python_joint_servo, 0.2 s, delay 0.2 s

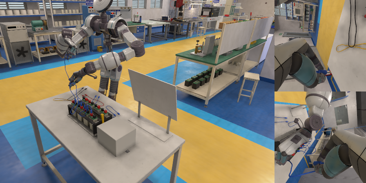R joints 60 13 -49 110 46 -70 -38, 643 202 446, 65 17 -74, -13 99 11, 0, tips 22 43 153, 25 70 155, 9 56 78. L joints 71 65 -87 100 126 -25 -121, 690 260 217, 72 -18 -67, 23 97 -1, 0, tips 21 -42 153, 25 -69 154, 9 -55 79. Torso joints 569. Base. Camera 1539 1654 920, -71 -55 -44, -62 78 3
right.servo_j([1.054, 0.219, -0.857, 1.915, 0.810, -1.221, -0.670])
right.gripper.move(0.000)
right.move_thumb(0.022, 0.043, 0.153)
right.move_index(0.025, 0.070, 0.155)
right.move_middle(0.009, 0.056, 0.078)
left.servo_j([1.242, 1.137, -1.516, 1.743, 2.206, -0.432, -2.116])
left.gripper.move(0.000)
left.move_thumb(0.021, -0.042, 0.153)
left.move_index(0.025, -0.069, 0.154)
left.move_middle(0.009, -0.055, 0.079)
torso.move(0.569)
base.move(0.000, 0.000, 0.000)

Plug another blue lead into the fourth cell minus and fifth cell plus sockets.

right.servo_j([1.019, 0.186, -0.947, 1.831, 0.680, -1.134, -0.625])
right.move_thumb(0.024, 0.054, 0.150)
right.move_index(0.026, 0.059, 0.151)
left.servo_j([1.261, 1.205, -1.478, 1.648, 2.295, -0.495, -2.062])
left.move_thumb(0.023, -0.054, 0.149)
left.move_index(0.026, -0.058, 0.150)
